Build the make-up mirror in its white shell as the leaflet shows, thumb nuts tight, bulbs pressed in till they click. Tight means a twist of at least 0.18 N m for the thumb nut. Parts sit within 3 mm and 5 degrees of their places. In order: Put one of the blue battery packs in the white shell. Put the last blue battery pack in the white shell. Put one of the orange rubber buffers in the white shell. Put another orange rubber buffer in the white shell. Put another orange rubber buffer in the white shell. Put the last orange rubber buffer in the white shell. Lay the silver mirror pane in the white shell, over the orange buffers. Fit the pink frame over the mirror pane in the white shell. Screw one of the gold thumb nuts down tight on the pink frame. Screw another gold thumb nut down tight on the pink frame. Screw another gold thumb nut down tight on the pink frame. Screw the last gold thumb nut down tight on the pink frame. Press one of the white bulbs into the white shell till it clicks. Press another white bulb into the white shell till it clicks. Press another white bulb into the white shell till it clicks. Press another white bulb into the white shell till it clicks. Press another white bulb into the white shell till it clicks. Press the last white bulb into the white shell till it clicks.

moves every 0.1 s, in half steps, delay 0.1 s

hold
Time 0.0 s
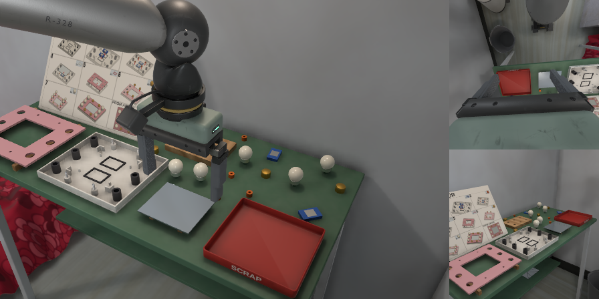C536 R487602370500600500412500548110e405522337

B502500500
B507500500
B509500500
hold
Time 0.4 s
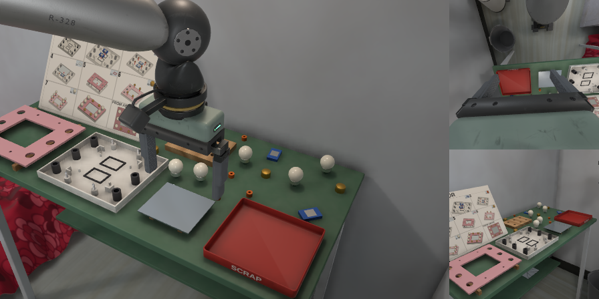C536 R488602373500600500412500548110e407522339

hold
hold
hold
hold
hold
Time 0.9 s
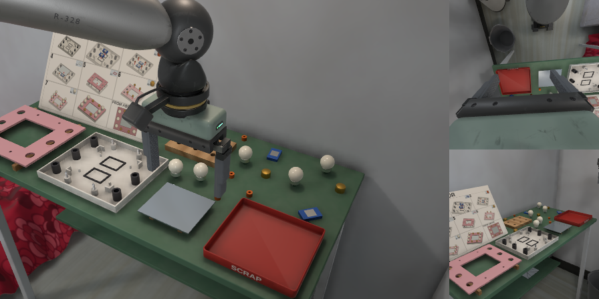C536 R488602373500600500412500548110e407522339

R500506500e500506500
R500522500e500522500
R500534500e500536500
R500536500e500538500
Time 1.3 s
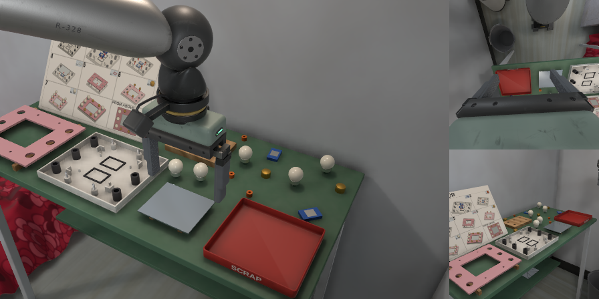C536 R488607373500600500412500548110e407526339

R500528500e500530500
R500514500e500516500
hold
hold
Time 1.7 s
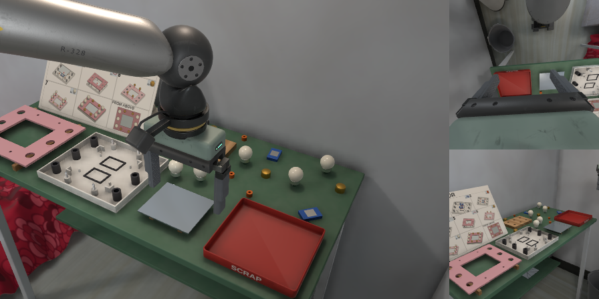C536 R488610373500600500412500548110e407530339

hold
hold
R524516520500476498460
R552534542501450494460
R573550559500434492460
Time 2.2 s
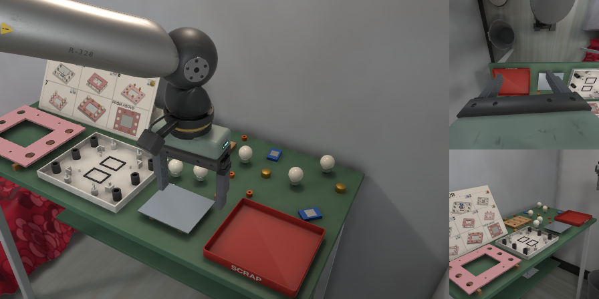C536 R493614377502600501405501530070e412532343

R580558564501424488478
R587566570499418487500
R587566570497416487500
R587566570495416487500
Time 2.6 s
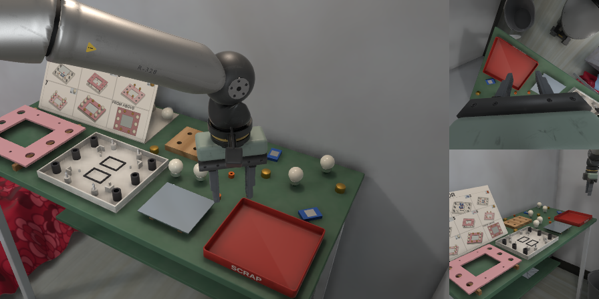C536 R512628393509600502405509469048e429540355

R585564570495418487500
R587564570493418484500
R587564570491418484500
R587564570489418483500
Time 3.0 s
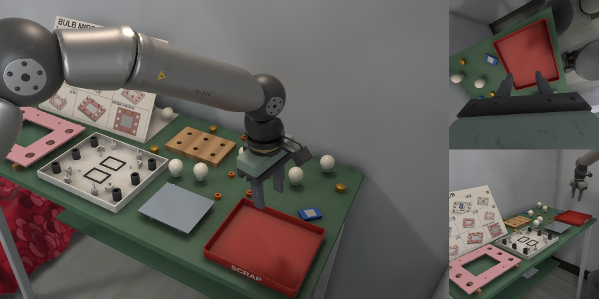C536 R531642408517598505443513419048e447555363

R587564570487418483500
R587564570485418483500
R583564569485422484500
R573558559487432485500
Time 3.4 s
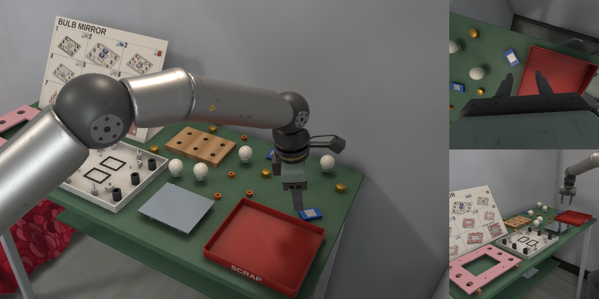C536 R549656424524597507502506400048e462577371

R558548543488444487500
R532526523494468490500
R510508508
hold
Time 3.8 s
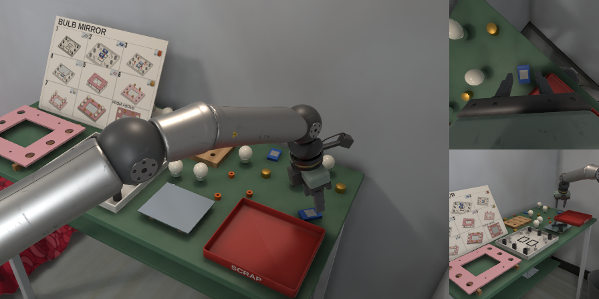C536 R557663430528596508529500404048e468590374

hold
hold
hold
hold
R500524502
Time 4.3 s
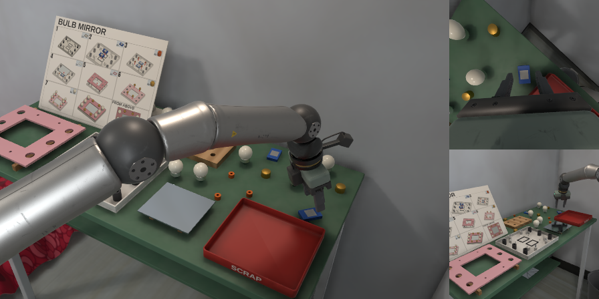C536 R557663430528596508528500404048e467590374

R500546502
R500550502
R500534500
R500518500
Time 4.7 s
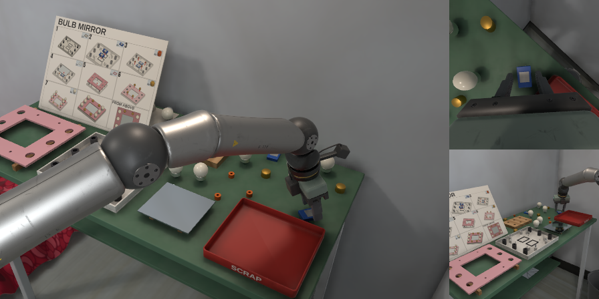C536 R557672430528596508529500404048e469593375

hold
hold
R500500500500500500472
hold
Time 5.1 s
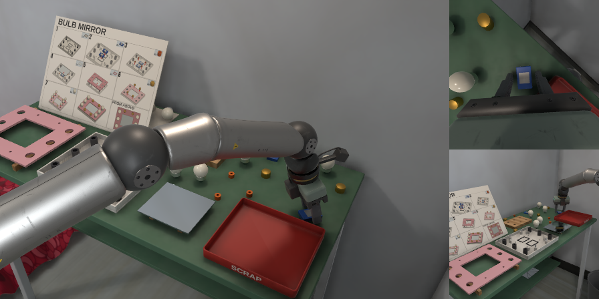C536 R557673430528596508528500404037e469594375

hold
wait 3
R500492500
R496478501500502502500
R477448503500508502500
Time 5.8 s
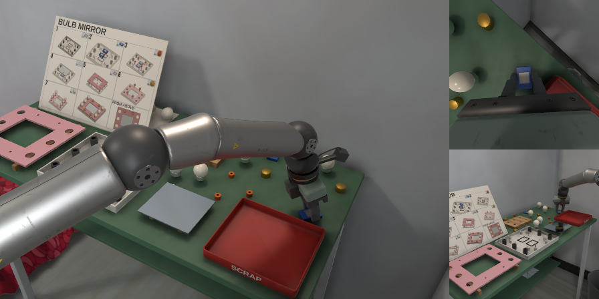C536 R557672430528596508528500404031e468593375

R452428506500514502500
R414434512500518502500
R384462516500520502500
R367482518500520502500
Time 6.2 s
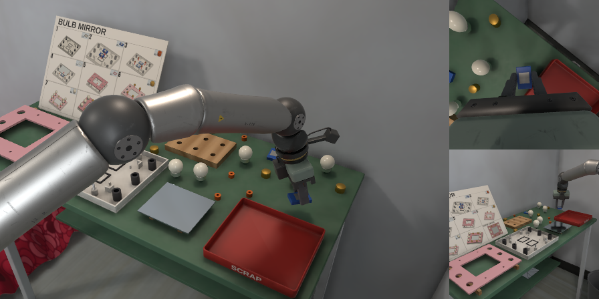C536 R543659432528596505517501401031e456572376

R365494518500522502500
R365500518498522502500e415440523
R365500520498522502500e415450525
R366500524500522502500e420458521
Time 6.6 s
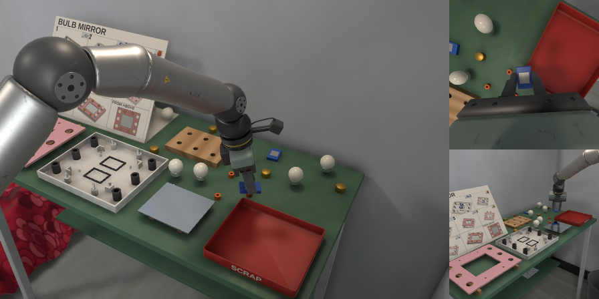C536 R513657436528596501501500400031e437557379

R369500529500520502500e424468520
R372502536498520502500
R372502544498522502500
R376500553498522500500
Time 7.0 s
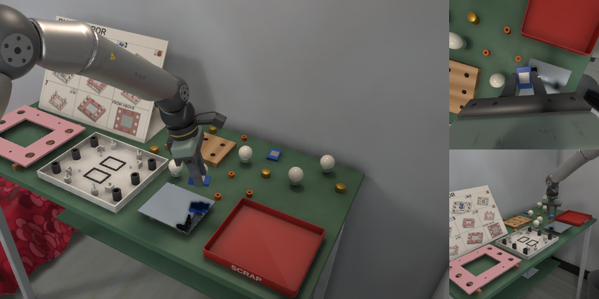C536 R483658442527596496484500401031e421552384

R381500560500520500500
R383502567500520500500
R385502569498522500500
R384502571498520500500
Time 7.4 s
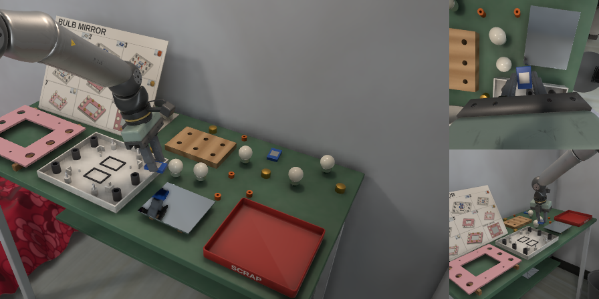C536 R456658456526596491468500405031e408554392

R389506568500520500500
R403518561500518498500
R424526547500514498500
R458518526500508500500
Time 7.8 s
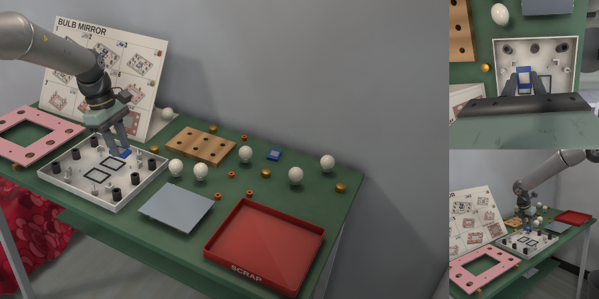C536 R433660470526596487455500411031e399562401

R488504508
hold
hold
hold
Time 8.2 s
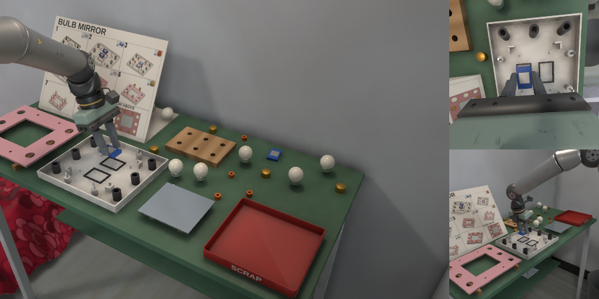C536 R430662472525596486453500412031e398563402

hold
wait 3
R500524500e492510509
R500548500
R500546500
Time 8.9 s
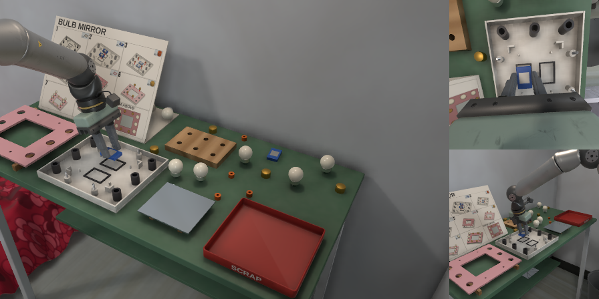C536 R430667472525596486453499412031e397565404

R502530500
R500516500
hold
hold
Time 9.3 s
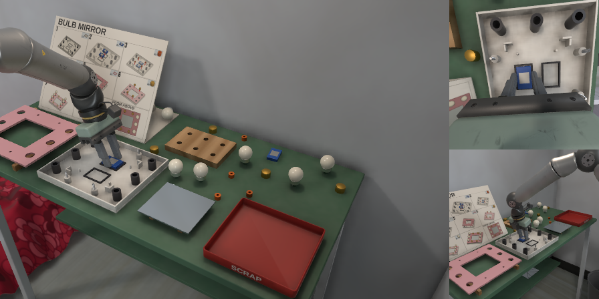C536 R430671472526596486453500412031e397567405

R500502500500500500514
R500502500500500500509
hold
hold
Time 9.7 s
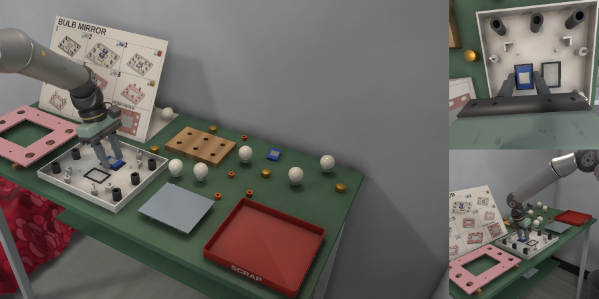C536 R430671472526596486453500412041e397567405

R500494500
R500482500
R514466501504498499500
R538448506509494498500
R569446511513488499467
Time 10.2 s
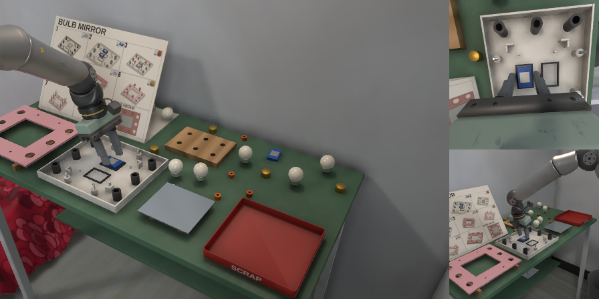C536 R432666472526596489454502411040e399563402

R599462515516484499500
R617478517519484498500
R623484518519484496500
R621486518518484494500
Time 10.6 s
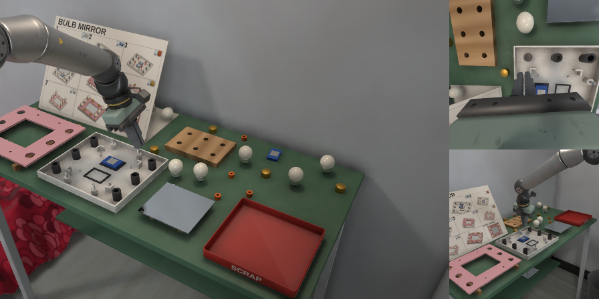C536 R455658476528596504465514408004e411561398

R625488519518484494500
R623488518520484494500
R623488518518486494500
R623486518518486492500
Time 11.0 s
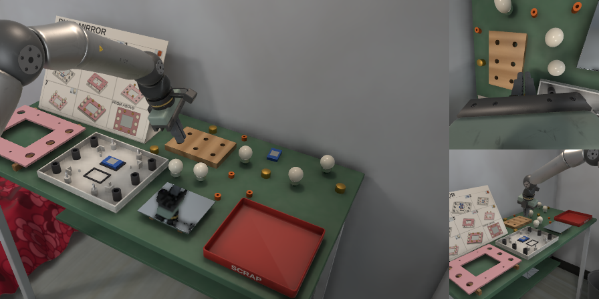C536 R482655480531593520477528407004e426565395

R623488518518484492500
R623486518518484492500
R623488518518484492500
R623488518519486490500
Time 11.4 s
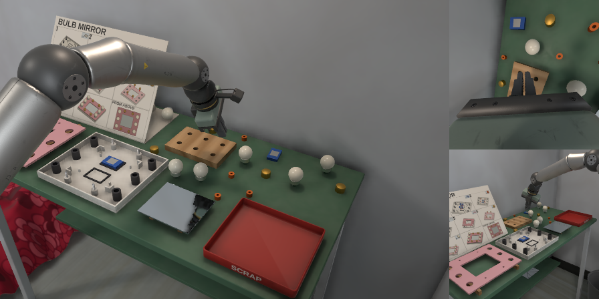C536 R510652485533587536490541409004e444576392

R623488518519486490500
R611498518519486490500
R593514514516488491500
R559516511511492494500
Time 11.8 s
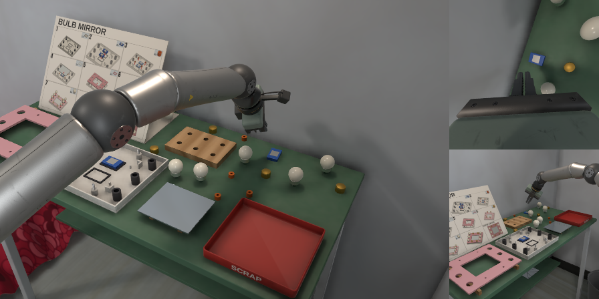C536 R536651488534579550503553415004e458596391

R525510505
R503500503502500498500
R500500502
hold
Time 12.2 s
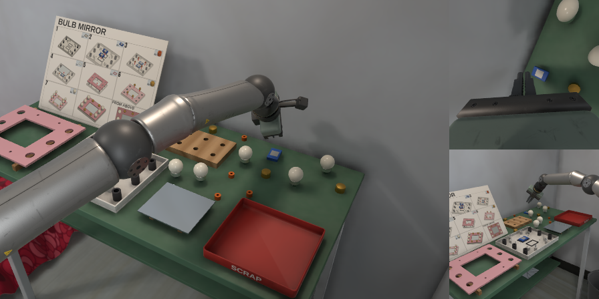C536 R541652489535577554506556417004e460601391

hold
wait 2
R500534500
R500568500
R502578500
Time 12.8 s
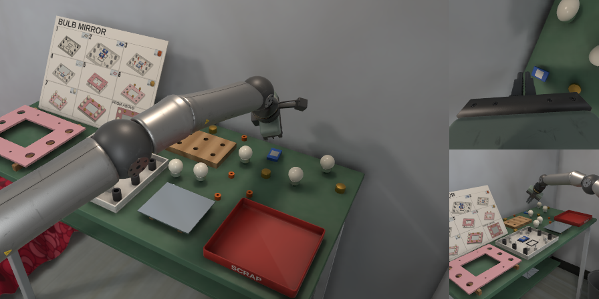C536 R541658489535577554506556417004e460604391

R502564500
R500546500
R500528500
hold
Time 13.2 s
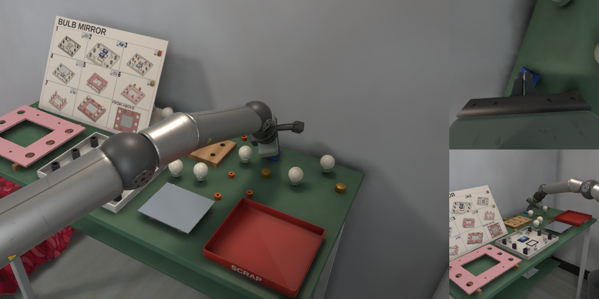C536 R541670489535577554506556417003e461609392

R499510496498500502500
R496510481491500504500
R494510464486500509500
R493510458483500511500
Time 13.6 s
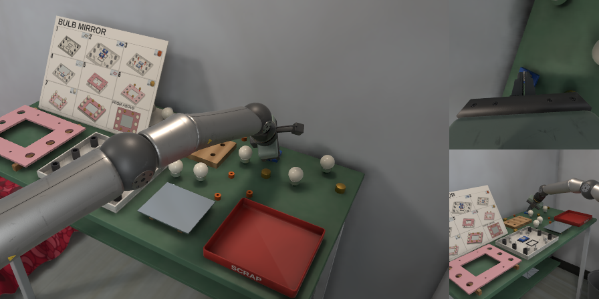C536 R541670486533579551505553415003e462606391

R495510458483500511500
R496510472488500508500
hold
R499508496
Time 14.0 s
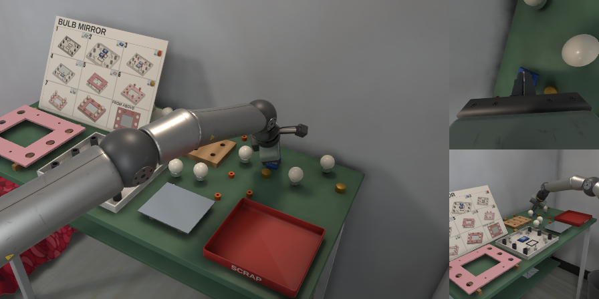C536 R540670480529585544502546411003e462604389

hold
R498506498
R498494498
R498480498499504504500
R500474500507522514500
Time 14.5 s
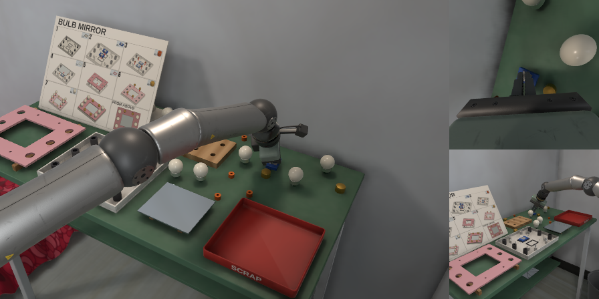C536 R540670479528585544501545411004e462603389

R500480502517544524540
R499484504525562534540
R499482504530572543540
R499484504529576547500
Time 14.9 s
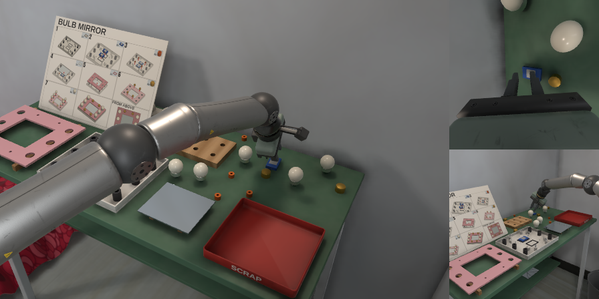C536 R540665480527585546459553426048e462602389

R499484504529578547500
R497482505529578547500
R499484504528576549500
R499494504528576549500
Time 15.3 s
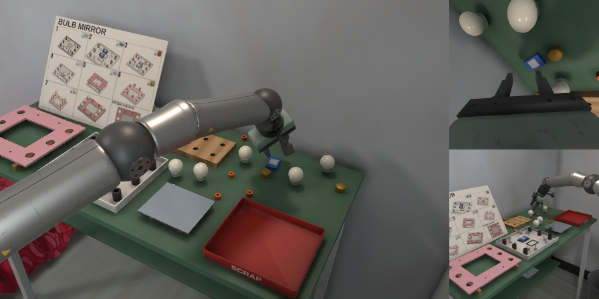C536 R540661481524584549411539478048e461601389

R499504504526574549500
R499508504522562542500
R500510502516546532500
R498506500508524518500
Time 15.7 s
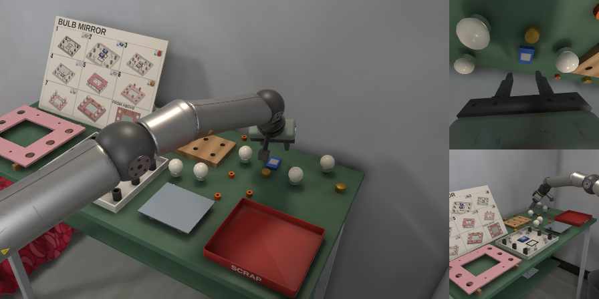C536 R540662482522582553405505531048e461602390

R500502500503508505500
hold
R500500500
hold
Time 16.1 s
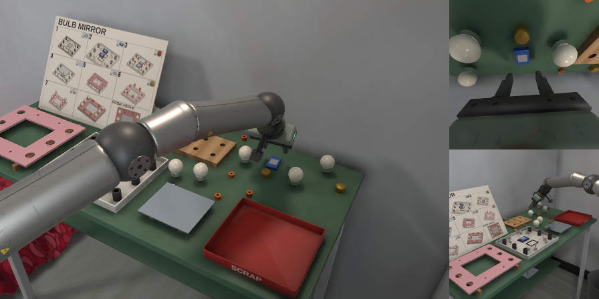C536 R539662482522582553408500538048e461601390

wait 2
R500524498500498500500
R499546496
R499550496
R500534500
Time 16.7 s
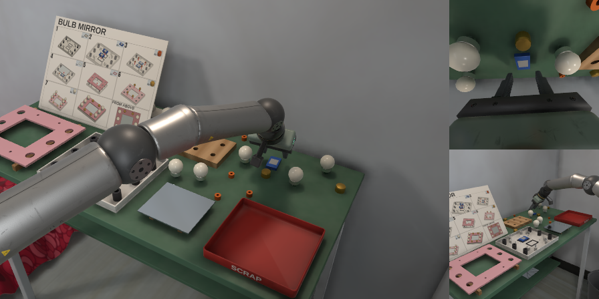C536 R539669481521582553407500537048e462604389

R502520500
hold
hold
R500500500500500500472
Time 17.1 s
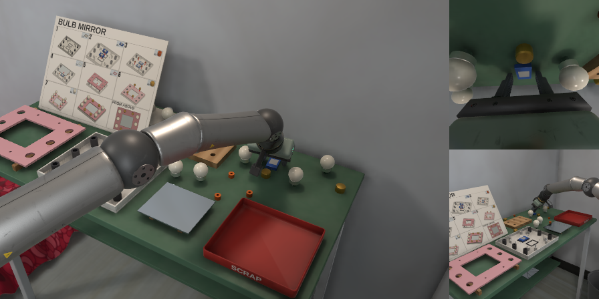C536 R540672481521582553407500537048e462605389

hold
hold
hold
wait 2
R500490500
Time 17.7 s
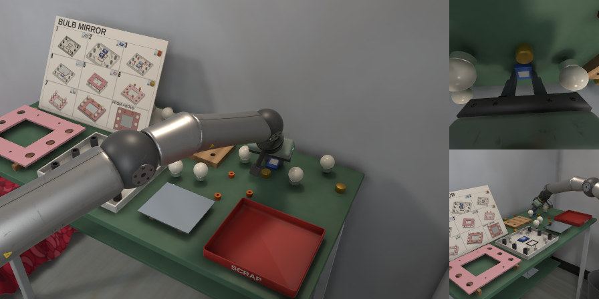C536 R540672481521582553407500537031e462605389

R496476499500498500500
R486444499494486499500
R470416498488472499500
R431414497485462501500
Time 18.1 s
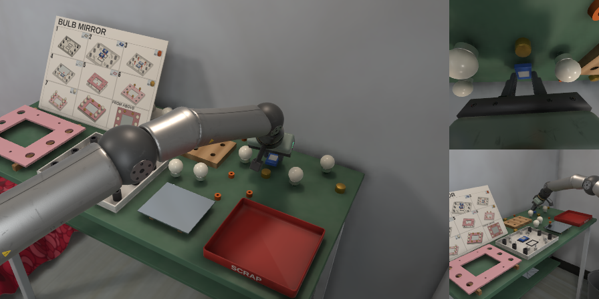C536 R537663481518583552405502530031e461600389

R397434496487458501500e463398490
R372464495489456502500e456394484
R362492493489456502500
R359508492491456502500
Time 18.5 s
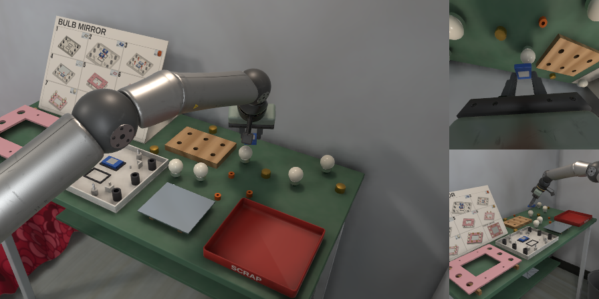C536 R514652480502588548400503498031e453578385

R356512493493454505500
R357514490495454505500
R360512486497454505500
R359512480499454506500
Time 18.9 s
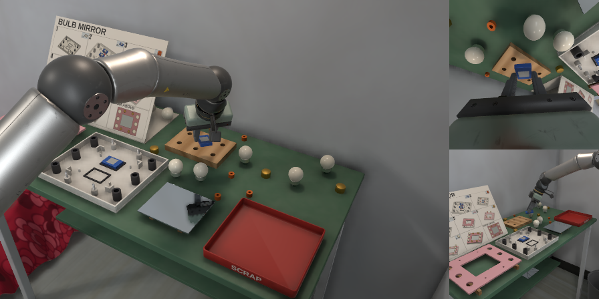C536 R482654477485590542407500464031e446567381

R360514474503454507500
R362514468505454507500
R365514463505456507500
R366516459506456510500
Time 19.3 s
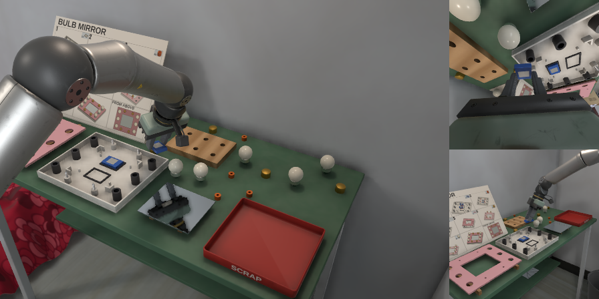C536 R451657471467588535425498434031e443560376

R369516455510456510500
R382516458510462510500
R405514467509470508500
R447510480505482505500
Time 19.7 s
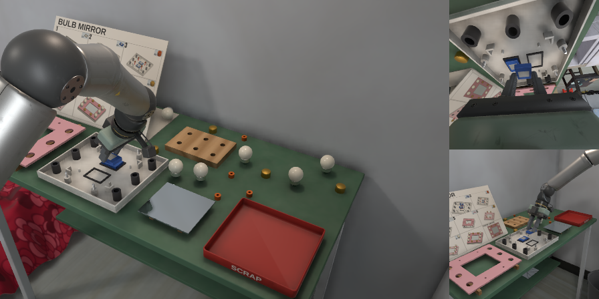C536 R424660462452583528448499415031e444558373

hold
R498500500
hold
hold
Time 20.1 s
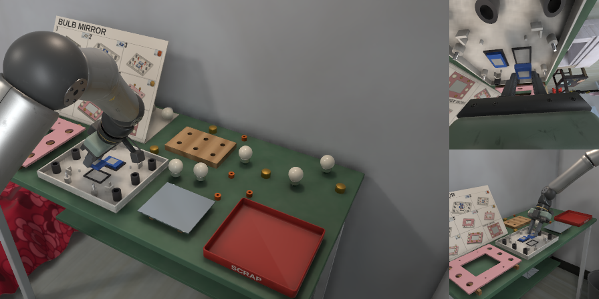C536 R420661460449582527452500412031e444558372

hold
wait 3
R500526500
R500548502
R500546502
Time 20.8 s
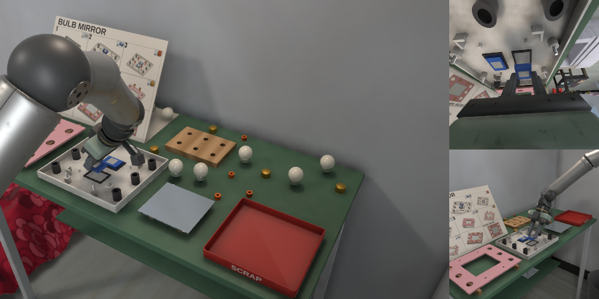C536 R420666460449582527452499412031e446561374

R500532500
R500516500
hold
hold
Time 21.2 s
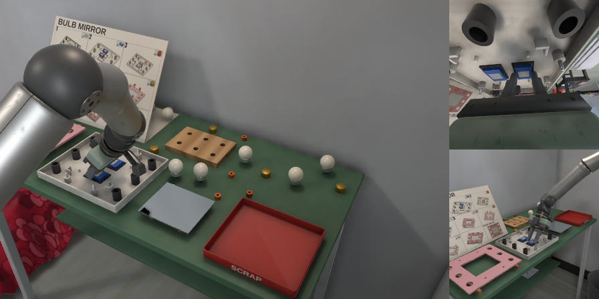C536 R420671460449582527452500412031e448564376

R500502500500500500514
R500502500500500500509
hold
hold
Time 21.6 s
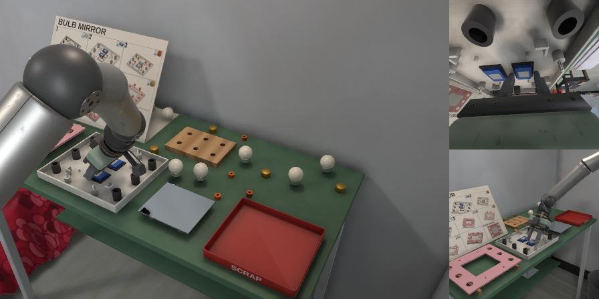C536 R420671460449582527452500412041e448564376

R500494500
R500482500
R510468492499498496500
R531454480496498489500
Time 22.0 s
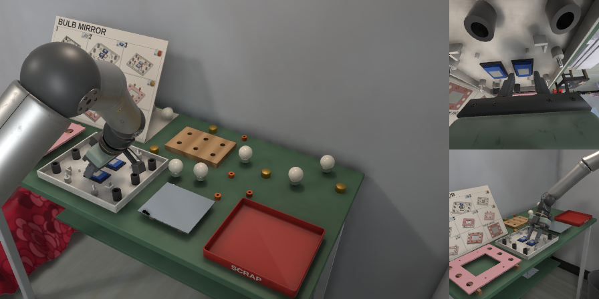C536 R421667460450583527453500412040e446561374

R557454461493498484492
R584472442492496480500
R602488436491496477500
R612496438489496477500
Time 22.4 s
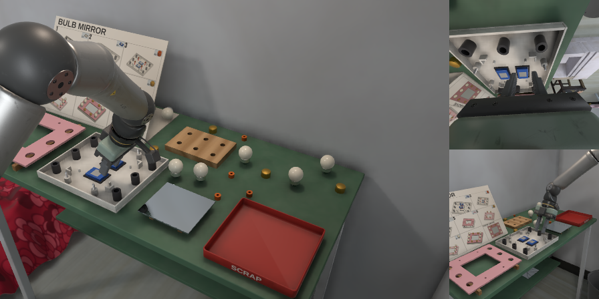C536 R438660448463590521455502411032e442553367

R615500451489494477500
R620502465489494477500
R625502482489496477500
R626502496489496477500
